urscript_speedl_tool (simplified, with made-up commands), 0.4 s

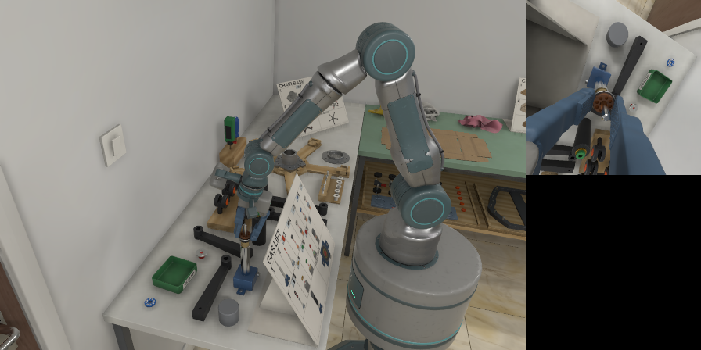R -56 711 867, -21 98 4, -96 -21 16, 30. Base. Camera 908, 1 52 86, 100 -1 0

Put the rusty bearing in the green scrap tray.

speedl(in_tool([0.001, 0.019, -0.080, 0.01, 0.00, 0.00]), a=5)
rq_move(196)
set_base([0.000, 0.000, 0.000])
